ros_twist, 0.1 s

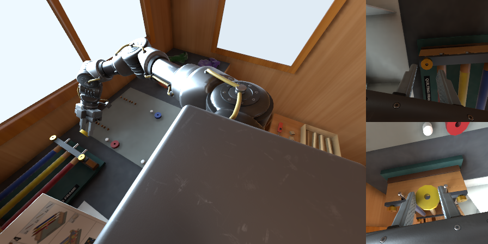R 659 -206 140, 5 62 -78, -100 3 -4, 41. L 601 236 171, 0 0 -100, 94 -34 0, 37. Base. Head -64 53. Camera 83 -67 704, 26 -55 -80, -90 -44 0

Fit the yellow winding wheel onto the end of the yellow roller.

right_twist: {linear: {x: 0.056, y: 0.061, z: 0.000}, angular: {x: 0.35, y: 0.18, z: -0.07}}
right_gripper: {position: 0.031}
left_twist: {linear: {x: 0.000, y: 0.000, z: 0.000}, angular: {x: 0.00, y: 0.00, z: 0.00}}
left_gripper: {position: 0.037}
cmd_vel: {linear: {x: 0.000, y: 0.000}, angular: {z: 0.00}}
head: {pan: 0.00, tilt: 0.00}
